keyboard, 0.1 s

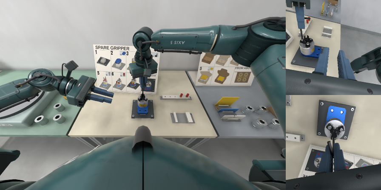R 1 321 354, -1 100 1, -93 0 -38, 4. L -131 284 243, 92 39 -2, -2 0 -100, 20. Base. Head 0 48. Camera 1346, 0 74 67, 100 0 0

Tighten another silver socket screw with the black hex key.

R> a2 w1 e12 x4
